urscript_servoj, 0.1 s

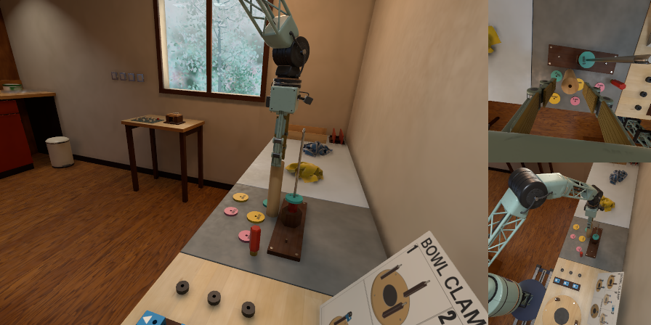R joints 35 55 76 0 50 -125, 798 -548 242, 0 0 -100, -100 0 0, 74. Torso joints 288. Base. Camera 0 -654 516, 90 26 -36, 30 -95 5
servoj([0.6187, 0.9590, 1.3204, -0.0023, 0.8654, -2.1891])
rq_move(148)
set_torso([0.288])
set_base([0.000, 0.000, 0.0000])

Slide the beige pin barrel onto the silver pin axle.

servoj([0.6192, 0.9845, 1.3313, -0.0024, 0.8254, -2.1894])
set_base([0.000, 0.000, 0.0002])
